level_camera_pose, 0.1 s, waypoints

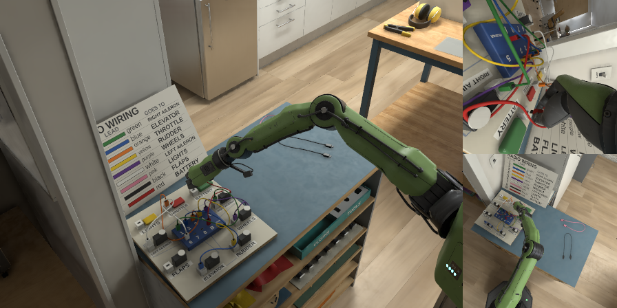R -167 994 997, -44 78 45, -75 -4 -66, 1, tips 16 36 125, 16 58 126, 7 45 62, -10 43 56. Base. Camera 1941, -3 66 75, 100 4 0
R458748499456578545425496434001t500500500i500500500m500500500r500500500 B500500500

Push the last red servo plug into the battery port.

R459749499455576547425497434000t499510497i502488496m500500501r500500501
